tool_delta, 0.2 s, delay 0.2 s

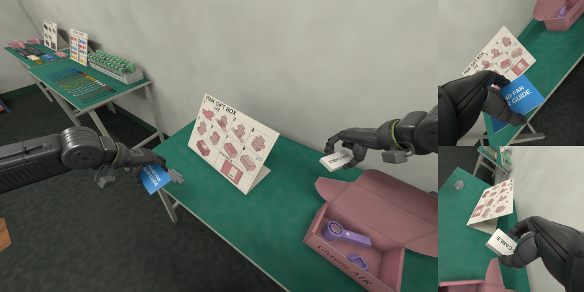R 309 340 290, 0 100 0, -38 0 93, 34, tips 12 15 104, 21 62 105, 5 62 105, -8 36 47, -18 35 43. L -202 429 300, 0 100 0, -76 0 -65, 60, tips 13 -3 105, 19 -81 106, 5 -70 105, -8 -36 47, -18 -35 43. Base. Camera 682, 0 71 70, 100 0 0

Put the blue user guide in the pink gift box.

R501501500500500500485t502520496i498490498m500490497r500499500l501499501 L499500500500500500485t501486500i499507501m500505500r500500500l501501501 B425496435
